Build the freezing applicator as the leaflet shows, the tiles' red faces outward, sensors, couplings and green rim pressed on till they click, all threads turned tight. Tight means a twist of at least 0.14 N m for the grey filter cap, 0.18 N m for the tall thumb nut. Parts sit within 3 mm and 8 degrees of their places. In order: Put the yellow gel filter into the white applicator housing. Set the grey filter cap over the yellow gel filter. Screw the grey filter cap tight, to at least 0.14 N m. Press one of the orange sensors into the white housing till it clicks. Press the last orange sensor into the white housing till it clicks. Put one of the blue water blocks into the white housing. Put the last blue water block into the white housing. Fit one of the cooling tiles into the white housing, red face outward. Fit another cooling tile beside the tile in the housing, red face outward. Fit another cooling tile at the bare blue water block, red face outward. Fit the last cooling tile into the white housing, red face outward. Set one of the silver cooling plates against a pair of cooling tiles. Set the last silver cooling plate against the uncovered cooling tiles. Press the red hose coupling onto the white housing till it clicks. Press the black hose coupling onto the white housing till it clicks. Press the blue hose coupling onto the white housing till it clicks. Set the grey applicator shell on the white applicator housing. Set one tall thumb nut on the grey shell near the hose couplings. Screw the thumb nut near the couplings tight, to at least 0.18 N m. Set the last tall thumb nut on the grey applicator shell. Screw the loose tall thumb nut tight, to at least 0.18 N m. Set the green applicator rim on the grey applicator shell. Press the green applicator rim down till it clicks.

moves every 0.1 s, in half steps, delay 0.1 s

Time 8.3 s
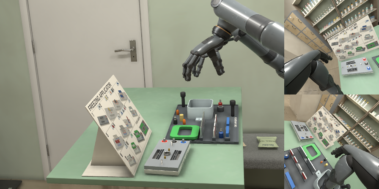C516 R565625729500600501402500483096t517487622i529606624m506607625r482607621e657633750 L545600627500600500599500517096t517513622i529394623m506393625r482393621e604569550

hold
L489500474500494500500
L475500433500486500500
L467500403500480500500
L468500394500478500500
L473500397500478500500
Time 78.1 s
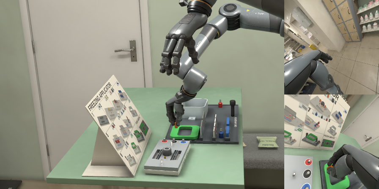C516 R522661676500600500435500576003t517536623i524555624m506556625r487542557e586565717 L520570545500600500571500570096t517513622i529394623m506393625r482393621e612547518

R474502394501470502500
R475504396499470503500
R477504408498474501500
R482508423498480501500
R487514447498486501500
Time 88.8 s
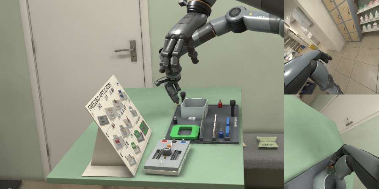C516 R529661755531595509472500596002t517536623i524553624m506556625r487542557e598570734 L520570545500600500571500570096t517513622i529394623m506393625r482393621e612547518

R484486388496470506500e492470486
R484494388495470504500e485478480
R483498390495470504500
R483498390497470503500
R485500389497468503500
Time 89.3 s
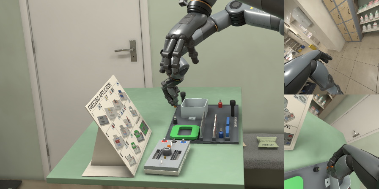C516 R525657727524596513447501585002t517536623i524553624m506556625r487542557e596563730 L520570545500600500571500570096t517513622i529394623m506393625r482393621e612547518

R485500389498468505500
R485500389498470505500
R484498388497470503500
R485500389497468503500
R485500389500468504500
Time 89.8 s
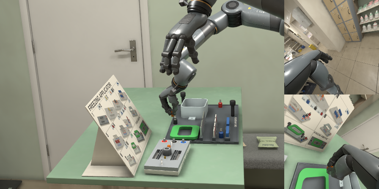C516 R520657697516597517425500566002t517536623i524553624m506556625r487542557e589563721 L520570545500600500571500570096t517513622i529394623m506393625r482393621e612547518

R485500389502468504500
R484498388502468504500
R485500389502470504500
R485500389502470504500t500513496i500496499m500491496r500501499
R485500389502468504500
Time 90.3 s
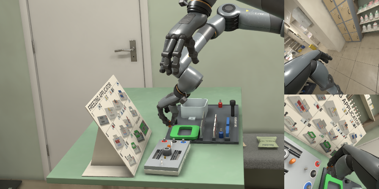C516 R516657667507597522409497541002t517536623i524553624m506556625r487542557e582565707 L520570545500600500571500570096t517513622i529394623m506393625r482393621e612547518

R485502389503468501500
R484506392503468501500
R486512398503470503500
R489520409503474503500
R490528428501480502500
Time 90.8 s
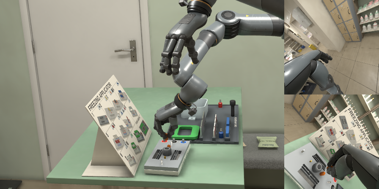C516 R511659638499597526401495513003t517536623i524553624m506557625r486543556e577569689 L520570545500600500571500570096t517513622i529394623m506393625r482393621e612547518

R494532455501488502500
R496532480501494502500
R498522494
R500510500
R501502502
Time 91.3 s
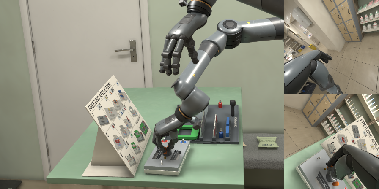C516 R509666626495596527400494503003t517536623i524553624m506557625r486543556e577576679 L520570545500600500571500570096t517513622i529394623m506393625r482393621e612547518

hold
hold
hold
R501502502497500503500
R502504504494500507500
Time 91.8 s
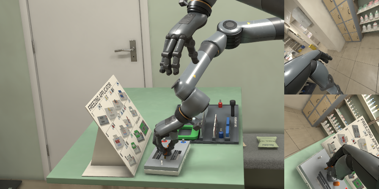C516 R509666626495596526400494503003t517536623i524553624m506557625r486543556e577576679 L520570545500600500571500570096t517513622i529394623m506393625r482393621e612547518

R502504504493500509500
R503504503493500509500
R503504503492500507500m500490495
R502504504494500507500
R498512505
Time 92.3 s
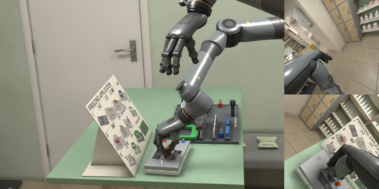C516 R510668627487597520401486503002t517536623i524553624m506556625r486543556e577575682 L520570545500600500571500570096t517513622i529394623m506393625r482393621e612547518

R495516509499500503500
hold
R498504505
hold
hold
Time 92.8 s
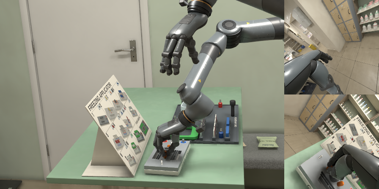C516 R509670628486597519401485503002t517536623i524553624m506556625r486543556e577576682 L521570545500600500571500570096t517513622i529394623m506393625r482393621e612547518

R499512503t501516494i500495498m500489494
R498524501t502523491i499491497m500486492r500500501
R501530502t503524490i499491496m500485491
R503534503
R502534504i499489494m500488494
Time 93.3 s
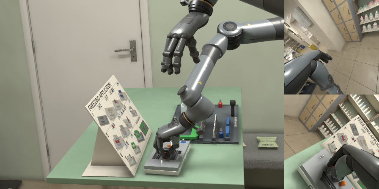C516 R509671627485597519401484503001t517537623i524552624m506556624r486543557e577578681 L521570545499600500571500570096t517513622i529394623m506393625r482393621e612547518

R500532504
hold
hold
R500512506
R500500506
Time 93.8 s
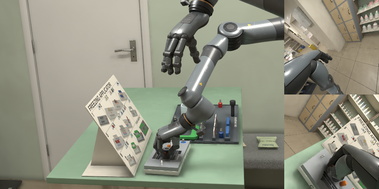C516 R509672627484597519401484503000t517538622i524551623m506557624r486543557e577579681 L521570545499600500571500570096t517513622i529394623m506393625r482393621e612547518

R498496505
R500492504
hold
hold
hold
hold
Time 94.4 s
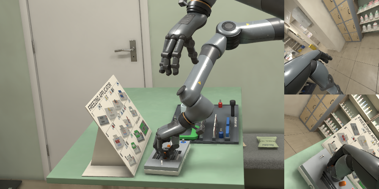C516 R509671627486597519401485503000t517538622i524552623m506558625r486543557e577577681 L520570545500600500571500570096t517513622i529394623m506393625r482393621e612547518

R500496504t501511496i500494498m500493497
R500500504t500501500i500500501m500499500
Rt500499500i500501500m500501500
R500496504t500499500i500501500m500502500
R500482504t500498499i500502499m500502499
R501466508500502500500t500498499i500503499m500502499
R511462517499514503500t500491500i501512499m500507499r500499503
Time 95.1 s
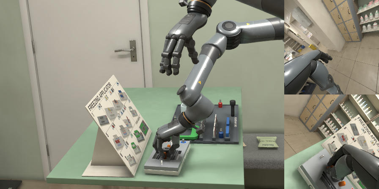C516 R509670627486597519401485503006t517535623i524555624m506561625r486543557e577577682 L520570545500600500571500570096t517513622i529394623m506393625r482393621e612547518

R526468526495530504500i501512500m500506500r500498506
R537480539492546506500t500494501i501509501r500498507
R545488546488560507500r500499505 L501500497
R550496553488566507500r500500504
R551498557490568506500r500500502
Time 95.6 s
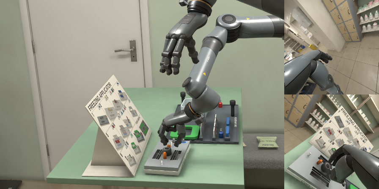C516 R516663636487598517408482535024t517527623i525567624m506567624r487541564e577572686 L520570545500600500571500570096t517513622i529394623m506393625r482393621e612547518

R551500557490568506500
R551500557490568506500
R552502559492568506500r500500501
R551500557492568506500
R552502559491568504500 L499500503
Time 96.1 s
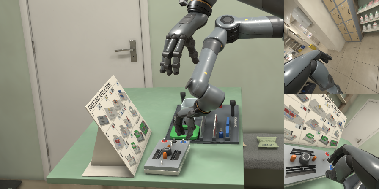C516 R530663651489599513448483584024t517527623i525567624m506567624r487541566e578574692 L521570545500600500571500570096t517513622i529394623m506393625r482393621e612547518

R552502559491568504500
R552500559491570504500
R551500557490570502500
R551500557492568501500e513496547
R551500557492568501500e515490548
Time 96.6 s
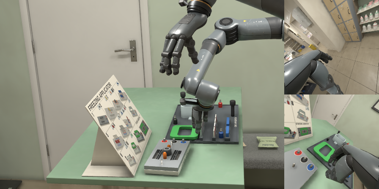C516 R544663666492599510509491599024t517527623i525567624m506567624r487541567e580578704 L520570545500600500571500570096t517513622i529394623m506393625r482393621e612547518

R551500555492570501500
R551502557494570500500
R550500559494568500500
R550500559493568499500
R551502557493568499500
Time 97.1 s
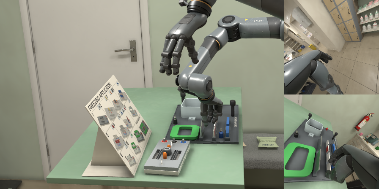C516 R558663681495600507566498575024t517527623i525567624m506567624r487541567e587578720 L520570545500600500571500570096t517513622i529394623m506393625r482393621e612547518

R551502557494568500500
R551502557494568500500
R551502557495568498500
R549510556495566498500
R545518553495562498500
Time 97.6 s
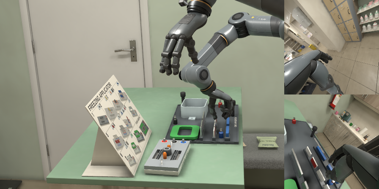C516 R571663696498600503598501521024t517527623i525567624m506567624r487541567e603578739 L520570545500600500571500570096t517513622i529394623m506393625r482393621e612547518

R537530543497550497500
R527540530497536497500
R515542515497520499500
R504536505
R500522500
